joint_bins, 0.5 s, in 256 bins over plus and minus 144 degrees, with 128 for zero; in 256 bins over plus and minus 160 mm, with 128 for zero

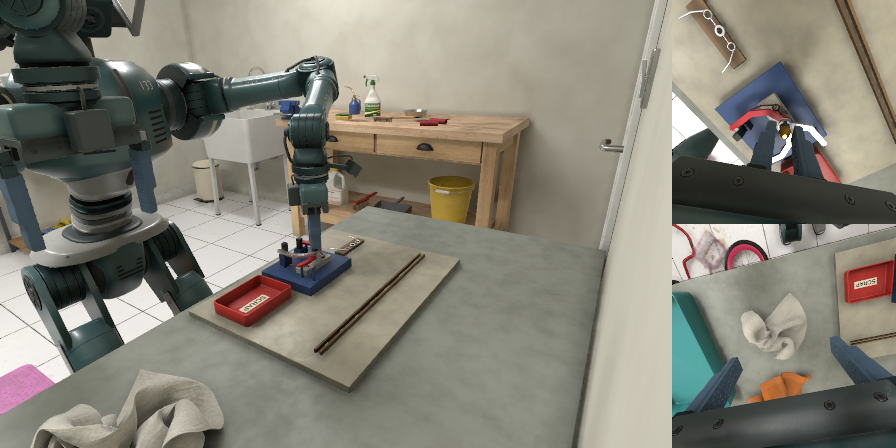R joints 116 48 -101 93 -72 98 -135, 476 -250 266, 0 0 -100, 0 100 0, 110. L joints 101 32 -110 97 -82 75 104, 472 133 92, 0 0 -100, 67 -74 0, 20. Torso joints 378. Base. Camera 922 -444 413, -53 77 -37, 83 56 -3

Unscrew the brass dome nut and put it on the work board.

128 128 128 128 128 128 128 255 127 128 130 128 127 130 73 47 128 128 128 128
